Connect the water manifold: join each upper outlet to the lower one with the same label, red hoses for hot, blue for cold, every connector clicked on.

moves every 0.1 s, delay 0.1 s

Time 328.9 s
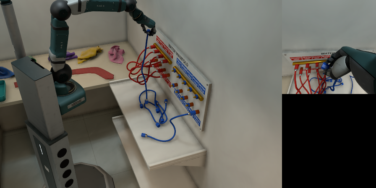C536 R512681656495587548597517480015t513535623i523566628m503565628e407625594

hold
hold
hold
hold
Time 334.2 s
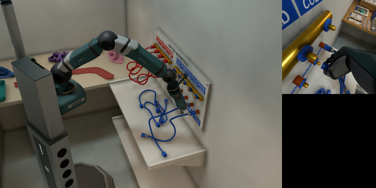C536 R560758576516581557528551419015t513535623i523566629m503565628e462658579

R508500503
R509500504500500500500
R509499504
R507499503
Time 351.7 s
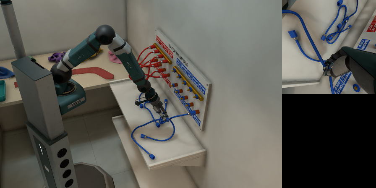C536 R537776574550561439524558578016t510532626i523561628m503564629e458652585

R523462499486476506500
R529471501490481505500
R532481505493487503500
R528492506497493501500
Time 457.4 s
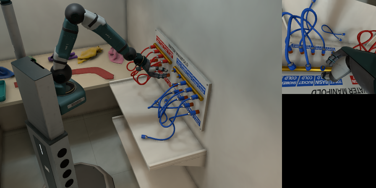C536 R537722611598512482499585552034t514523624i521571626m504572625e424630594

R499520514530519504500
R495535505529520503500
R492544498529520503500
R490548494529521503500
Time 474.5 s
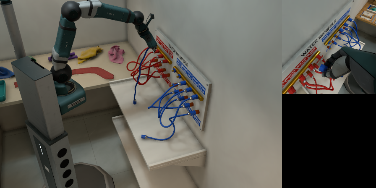C536 R521705650512570570546559433015t513527626i522558626m508556625e419629598

R512554466500507500500
R510555466500507500500
R508556466500506500500
R507556467500506500500
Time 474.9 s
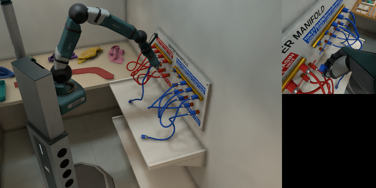C536 R526728637519570569538559429015t513527626i522558626m508556625e428632598

R508556468500506500500
R512554471500506500500
R519542480500505500500
R526526491
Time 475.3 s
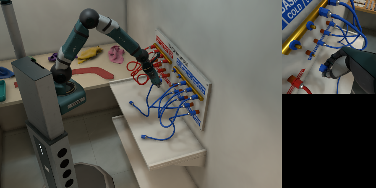C536 R530752625525570566531559426015t513527626i522558626m508556625e441639598

R525511499
R519503502
R510500502
hold
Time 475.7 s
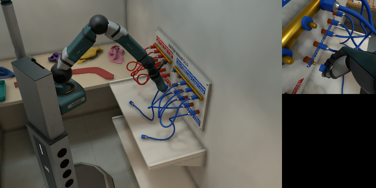C536 R539759623526570566530559425015t513527626i522558626m508556625e450646598

hold
hold
hold
R504499501501503501500
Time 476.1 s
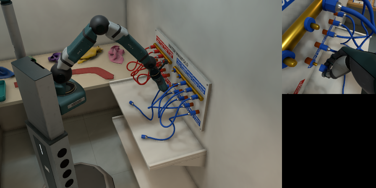C536 R540759623527570566530559425015t513527626i522558626m508556625e451646598

R509500503502506502500
R511500504
R510500504501502500500
R509500503501502501500
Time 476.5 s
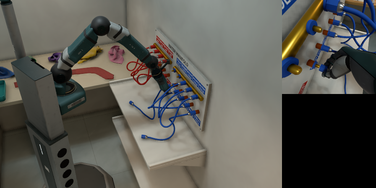C536 R543759624529569566525561425015t513527626i522558626m508556625e452648599

R509499503501502502500
R510499504501505504500
R510499506502507506500
R512497507502508505500
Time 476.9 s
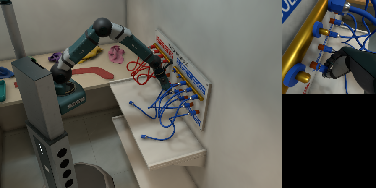C536 R546759625529570565519563425015t510527626i522557626m508557625e455650600

R514497508502506504500
R512498507501504502500t513515497m496498500
Rt519523493m496498500
R510499506t523530489m496496500
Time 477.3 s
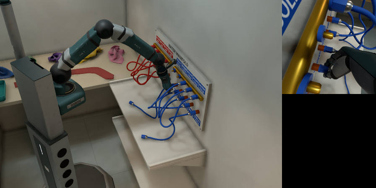C536 R548759626529571564507565424015t508528626i522557626m506558625e457653601

Rt525536484m497494499
Rt526540481m499490498
Rt522540479m503487495
R509501501
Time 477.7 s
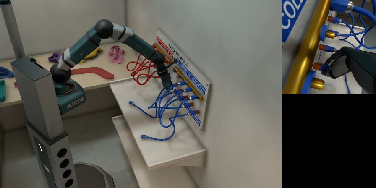C536 R548758627529571564508565425016t519531625i522562627m500561627e457653601

hold
R509501500500500499500t488509498
R505502498500497497500t482513496
R501503497499495494500t478519494
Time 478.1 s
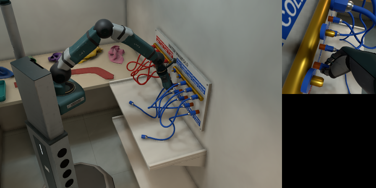C536 R548758627529571564510565425016t519530626i522562627m502560628e456652601

R497502497499494494500t481527490m502489495
R495500496499494495500t491535487i499489496m502491496
R496500498499496497500t505538484
hold
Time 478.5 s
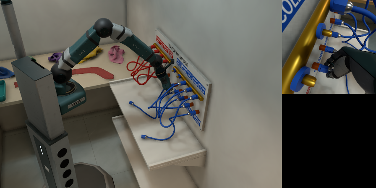C536 R547759626530569566519563425008t496535623i522558626m503557627e455650600

R497500499t524501501
Rt528502499
Rt517498502i499502499m500504499
Rt515488501i499516499m500519500
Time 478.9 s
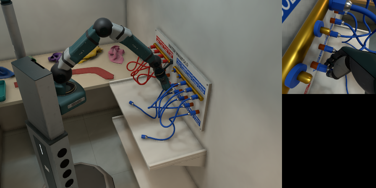C536 R546760626529570566520563425008t504533623i522557626m504553625e455650600

Rt515488501i499518499m500521500
Rt515488500i499513499m500513500
Rt505495499i500504500m500504500
Rt497501500
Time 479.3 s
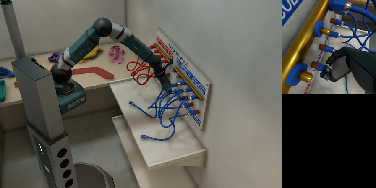C536 R546759626529569566521562425036t520521624i521570625m504572625e455650600

R501500498t494503500i501503501
Rm500499501
R499499498t497502500i501504501
R492492494500499499500i501504500
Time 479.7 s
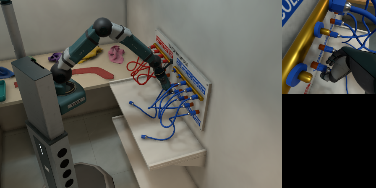C536 R546759626529569566521562425035t516521624i521570625m504572625e455650600

R483485490499496498500i501504500
R469480496496487494500i500501500
R459480508492477491500i500498500
R458485520490471489500m500500499
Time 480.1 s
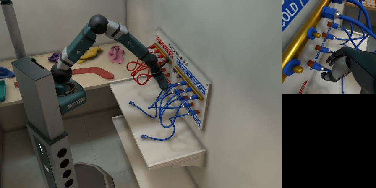C536 R540754623527570566529559425035t515522624i522574625m504571626e448643598

R461492525489469488500
R463501523488469487500
R463510517487469488500
R462523507484469489500
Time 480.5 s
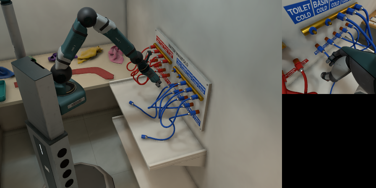C536 R522750631512577563569539439034t515522624i522572625m504571625e436636599

R461535498483470489500
R462544494482471488500
R464547495482472488500
R468546503483472486500
